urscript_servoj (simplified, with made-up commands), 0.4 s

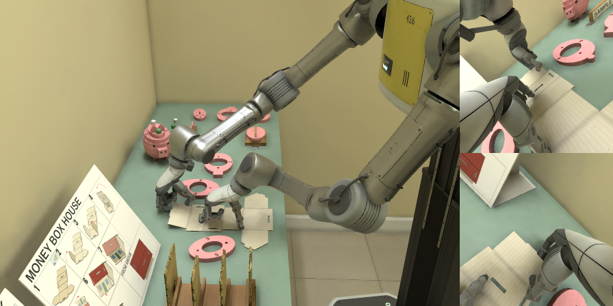R joints 38 23 -50 63 34 -63 41, 674 -199 773, -34 0 -94, 94 0 -34, 24, tips 15 23 122, 17 79 123, 7 47 80, -11 43 71. L joints 32 6 -72 74 -3 -59 67, 551 -107 774, 0 0 -100, -95 31 0, 74, tips 9 11 132, 16 -112 134, 6 -47 81, -11 -43 72. Torso joints 871. Base. Camera 632 1018 1606, -9 -88 -47, -99 11 -2
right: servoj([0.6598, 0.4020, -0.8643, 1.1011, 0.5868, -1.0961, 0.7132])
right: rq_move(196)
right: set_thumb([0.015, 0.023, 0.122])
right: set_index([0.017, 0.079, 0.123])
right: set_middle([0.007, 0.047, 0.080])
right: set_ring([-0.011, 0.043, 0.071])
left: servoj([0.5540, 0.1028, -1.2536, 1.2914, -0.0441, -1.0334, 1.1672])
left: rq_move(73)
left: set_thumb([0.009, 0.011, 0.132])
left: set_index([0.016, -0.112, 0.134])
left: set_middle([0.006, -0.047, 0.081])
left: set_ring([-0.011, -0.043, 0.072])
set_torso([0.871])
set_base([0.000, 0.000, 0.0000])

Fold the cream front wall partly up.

right: servoj([0.5766, 0.4901, -0.8557, 1.3226, 0.5423, -1.1267, 0.7081])
right: rq_move(197)
right: set_index([0.017, 0.078, 0.123])
right: set_ring([-0.011, 0.043, 0.072])
left: servoj([0.5501, 0.0959, -1.2578, 1.2566, -0.0522, -1.0085, 1.1776])
left: rq_move(82)
left: set_thumb([0.010, 0.006, 0.133])
left: set_index([0.018, -0.119, 0.131])
left: set_ring([-0.011, -0.043, 0.073])
set_torso([0.870])
set_base([0.000, 0.000, -0.0002])
